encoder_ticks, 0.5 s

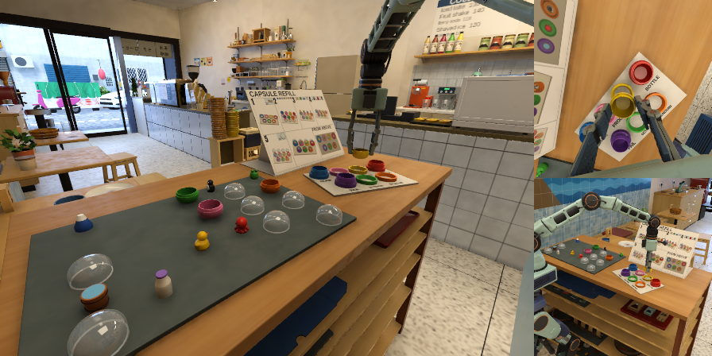R joints 34 54 -19 58 16 69 7, 502 -444 91, 0 -1 -100, -85 -53 0, 52. Torso joints 345. Base. Camera 135 304 272, 69 -63 -35, -67 -74 1
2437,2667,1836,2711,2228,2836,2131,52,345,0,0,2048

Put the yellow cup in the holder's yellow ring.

2443,2677,1838,2699,2229,2837,2129,50,345,0,0,2048
